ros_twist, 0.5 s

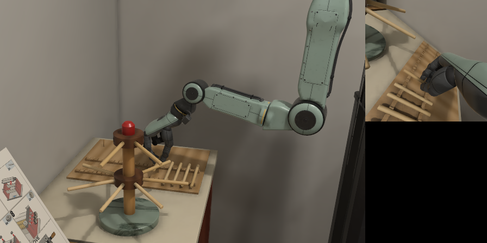R 527 -60 72, -5 -1 -100, 100 -4 -5, 4, tips 20 44 148, 31 67 150, 9 68 150, -13 52 67. Camera 246 1213 712, 15 -92 -36, -98 -17 3

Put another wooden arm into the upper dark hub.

twist: {linear: {x: 0.067, y: 0.099, z: 0.166}, angular: {x: -0.14, y: -0.25, z: -0.51}}
gripper: {position: 0.000}
thumb: {thumb_x: 0.000, thumb_y: 0.000, thumb_z: 0.000}
index: {index_x: 0.000, index_y: 0.000, index_z: 0.000}
middle: {middle_x: 0.000, middle_y: 0.000, middle_z: 0.000}
ring: {ring_x: 0.000, ring_y: 0.000, ring_z: 0.000}
